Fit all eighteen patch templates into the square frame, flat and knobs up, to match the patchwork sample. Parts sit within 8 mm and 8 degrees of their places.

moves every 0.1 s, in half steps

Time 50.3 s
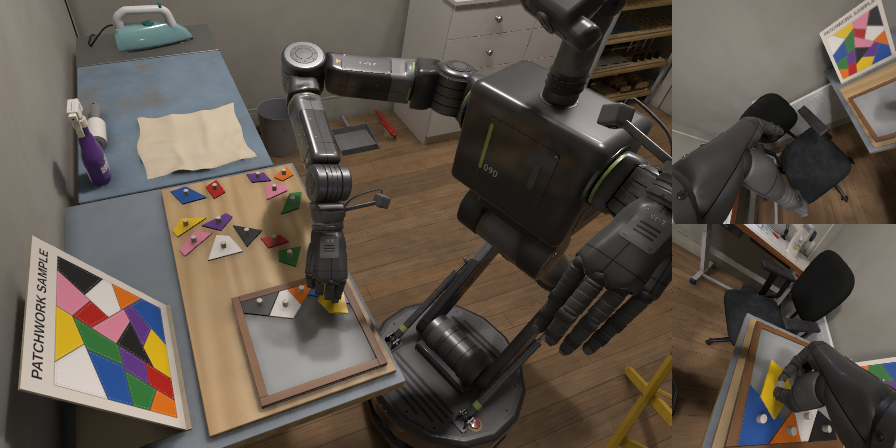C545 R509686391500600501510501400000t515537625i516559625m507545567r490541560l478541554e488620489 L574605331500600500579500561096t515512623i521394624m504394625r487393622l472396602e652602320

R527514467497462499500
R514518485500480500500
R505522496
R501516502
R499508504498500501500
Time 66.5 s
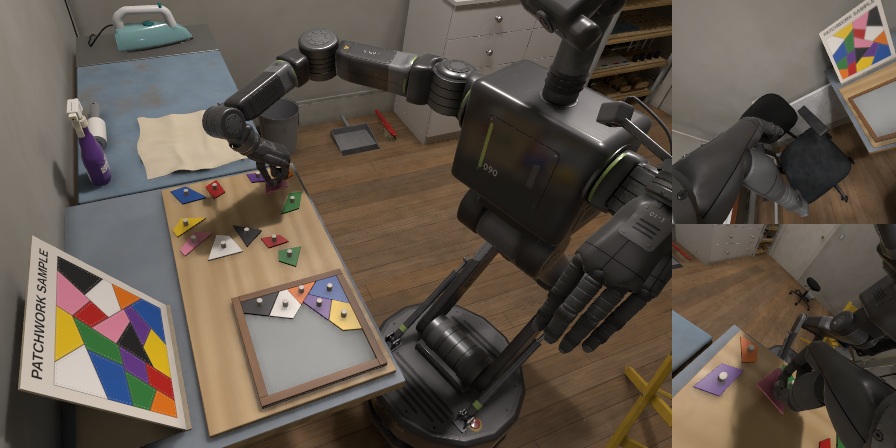C545 R470687477500600500594500534000t515537625i516560625m506544567r490541560l479540554e496625521 L574604331500600500579500561096t515512623i521394624m504394625r487393622l472396602e652602320

R503488368500566500500
R503494355500574500500
R503498349500576500500e480504435
R503498349498578501500e484502440
R503498349498578501500e487502443
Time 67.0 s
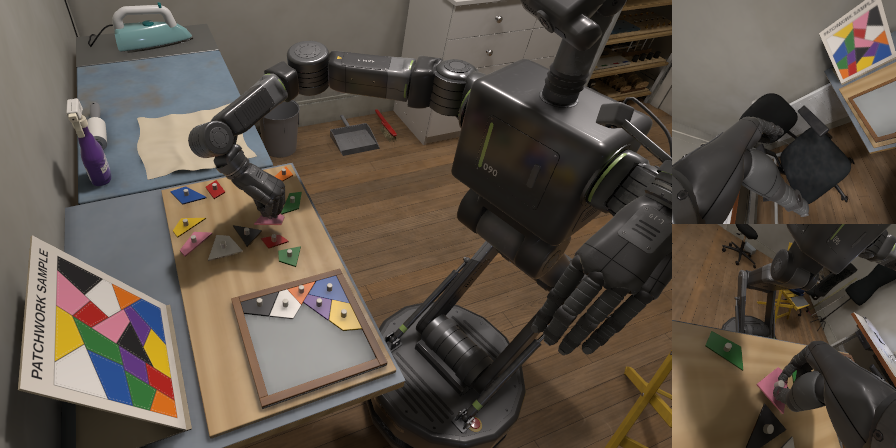C545 R471686448500600501599500483000t515537625i516560625m506545567r490542559l479540554e490626505 L574605331500600500579500561096t515512623i521394624m504394625r487393622l472396602e652602320

R503498349498578501500e490504446
R502498347498578501500e492502446
R501498349498578501500e494500445
R503498349499578503500e494496439
R504500351499578503500e497492436
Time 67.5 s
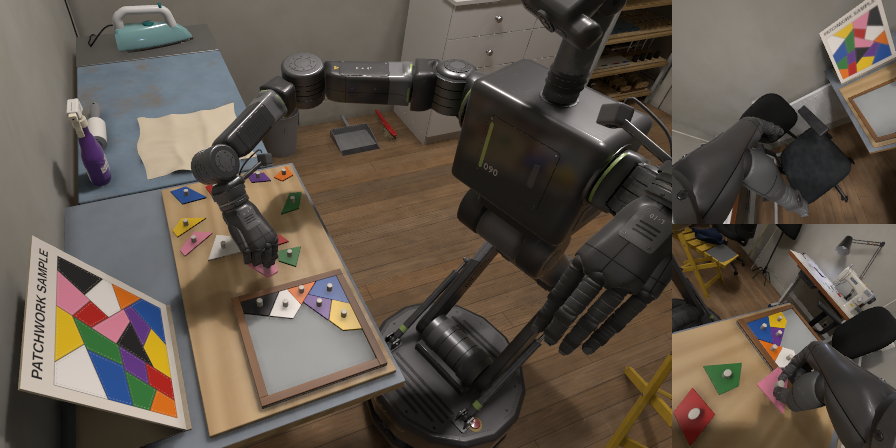C545 R472686408501600501565500424000t515537625i516560625m506545567r490542559l479540554e488626491 L574605331500600500579500561096t515512623i521394624m504394625r487393622l472396602e652602320

R504500359499574503500e499488430
R502502370497566503500e502484425
R502510402497550503500
R501516434497534503500
R500522468499520503500
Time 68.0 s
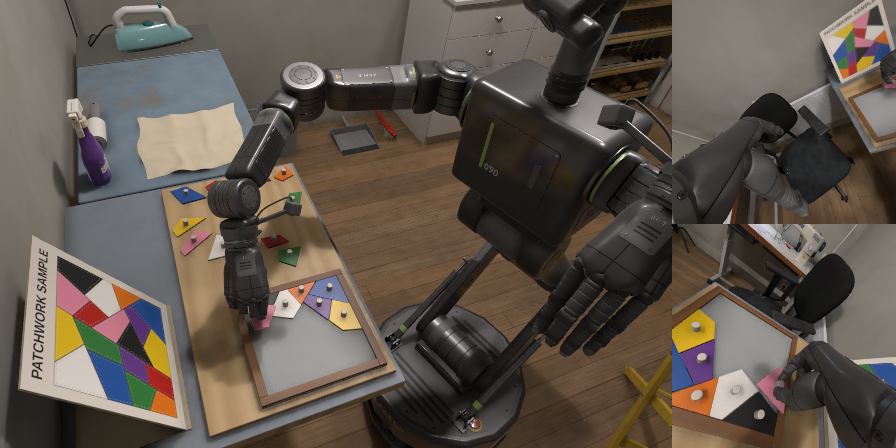C545 R473688381501600501523500403000t515537625i516560625m506545567r490542559l479540554e489624475 L574605331500600500579500561096t515512623i521394624m504394625r487393622l472396602e652602320

R499524490
hold
R499506503498500501500
hold
hold
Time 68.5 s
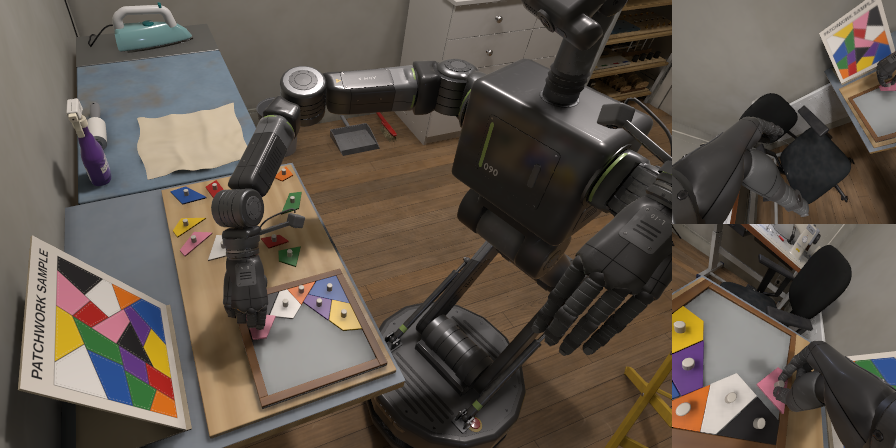C545 R472691379500600500519500402000t515537625i516560625m506545567r490542559l479540554e489625474 L574605331500600500579500561096t515512623i521394624m504394625r487393622l472396602e652602320

hold
R501498504
hold
R500504506
R500508506
R500514506
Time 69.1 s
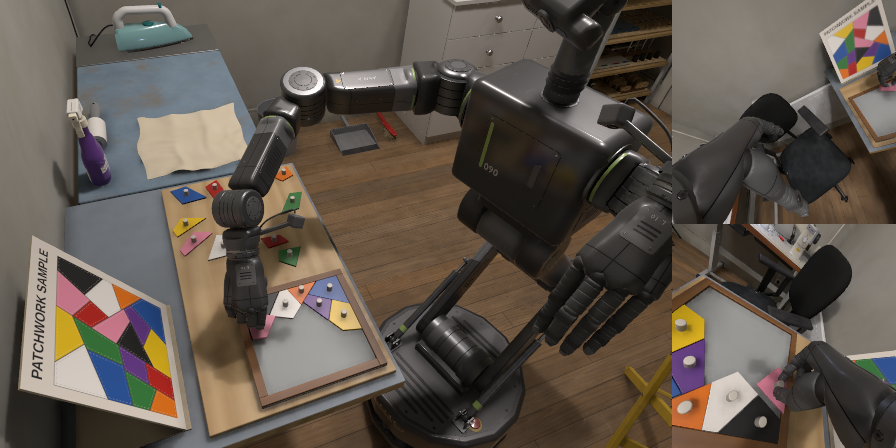C545 R472692380500600500519500402000t515537625i516560625m506545567r490542559l479540554e489626474 L574605331500600500579500561096t515512623i521394624m504394625r487393622l472396602e652602320

R499512504
R496508506
R494502508
R496502508
hold
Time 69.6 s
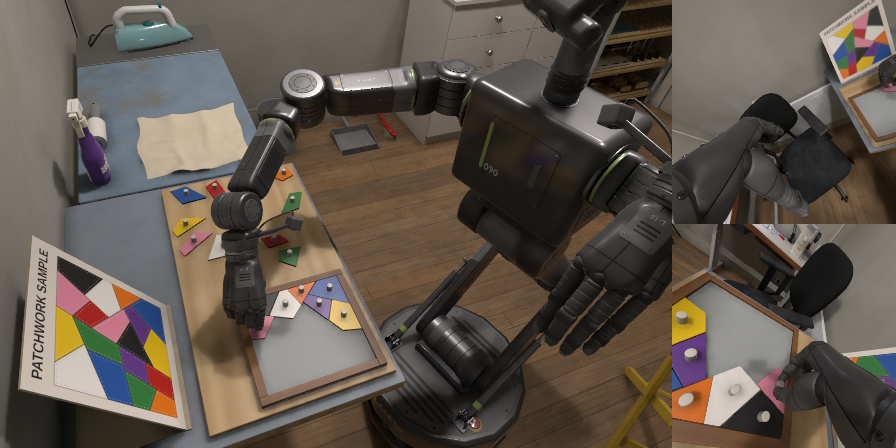C545 R471694381500600500519500402000t515537625i516560625m506545567r490542559l479540554e489627475 L574605331500600500579500561096t515512623i521394624m504394625r487393622l472396602e652602320

hold
Rt501505499i500495499
R501498502t500502500i500498500
R501496502t500499500i500501500
R501494502t500499500
R501486502t500498499i500502499
R501476504t500498500i500502500
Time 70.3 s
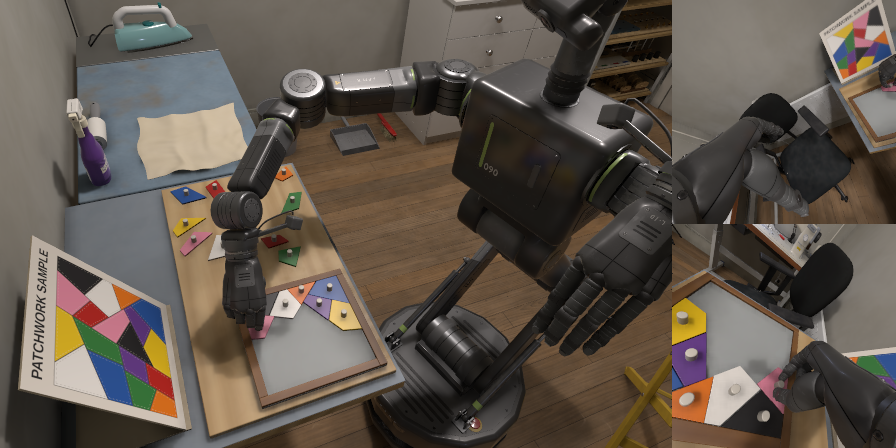C545 R471694381500600500519500402003t515535625i516561625m506545567r490542559l479540554e489627475 L574605331500600500579500561096t515512623i521394624m504394625r487393622l472396602e652602320

R502462518500492500500t500493500i499506500m500500501r500500501l500500501
R503456539500480500500t500490500i499507500m500499503r500498503l500499502e495484529
R504462573500460500500t500492500i499505500m500499504r500499505l501498503e495492548
R507478601500442500500i500502500m500499504r500499505l501498503e497504560
R507488625500428500500m500499504e502512567
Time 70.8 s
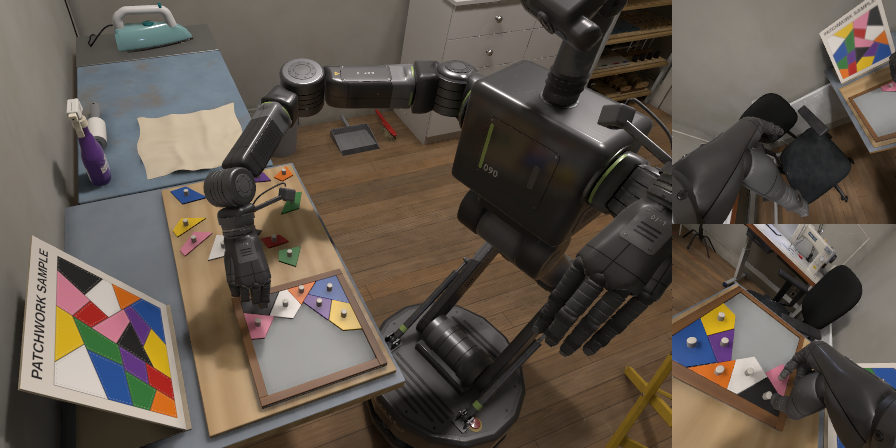C545 R472686392500600500540500408015t515526625i515568625m507543570r490540564l479538557e488625484 L574605331500600500579500561096t515512623i521394624m504394625r487393622l472396602e652602320

R508496639500422500500m500500502l500500502e500512561
R510498645501416497500m500500502r500500501e506508561
R510502645501416497500m500501502e506506553
R509504637501420497500l500501501e507502546
R509514624502428499500
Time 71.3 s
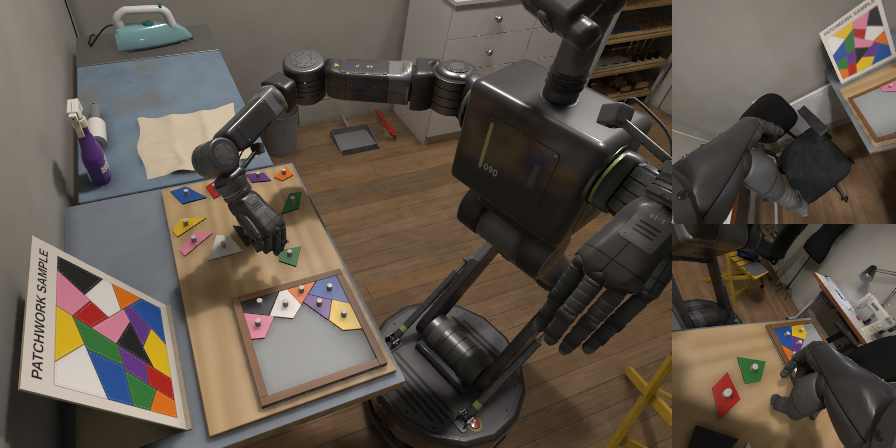C545 R473686424500600499587500451016t515525625i515568626m507543574r490540566l479539559e489627498 L574605331500600500579500561096t515512623i521394624m504394625r487393622l472396602e652602320

R507524595502444499500
R506532566502462499500
R504526537502480499500
hold
hold
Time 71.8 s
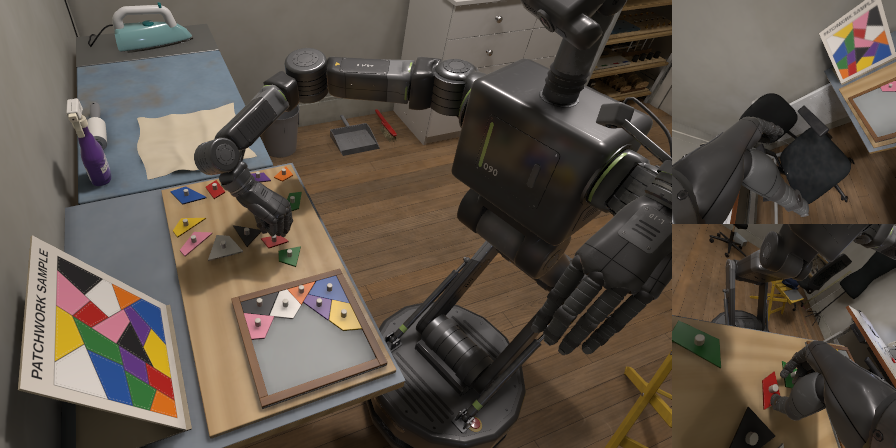C545 R474691439500600500598500478016t515525625i515568626m507544574r490540566l479539559e490629503 L574605331500600500579500561096t515512623i521394624m504394625r487393622l472396602e652602320

hold
R502510499t500505500i500497500
R502520499t500507500i500495500
R502524499i500495500
R501516502t500506500i500494500
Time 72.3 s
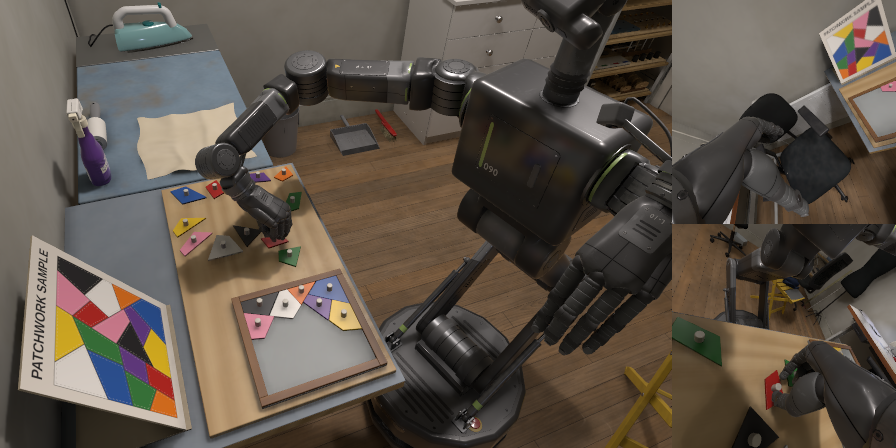C545 R474694439500600500598500478009t515530625i515565626m507544574r490540566l479539559e490630502 L574605331500600500579500561096t515512623i521394624m504394625r487393622l472396602e652602320

R501508502t500506500i500494500
Rt500506500i500494500
Rt500506500i501494500
Rt501504499i501496499
Rt501507497i501493497m500500497r500500498l500500498
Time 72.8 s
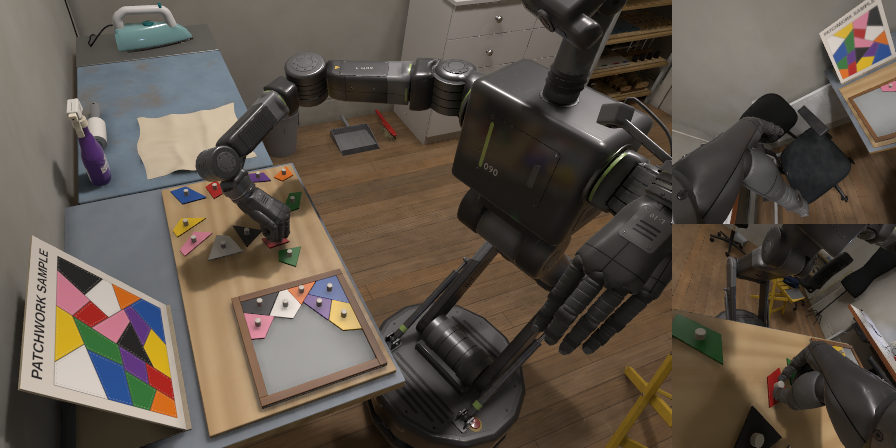C545 R474695439500600500598500478001t515536626i516559626m507544574r490540566l479539559e490631502 L574605331500600500579500561096t515512623i521394624m504394625r487393622l472396602e652602320

Rr500500497
R501500502t500510497i501491498m500500497l501500497
Rm500500497r500500497
R503494501m500500497r500500497l501501498
R502488499
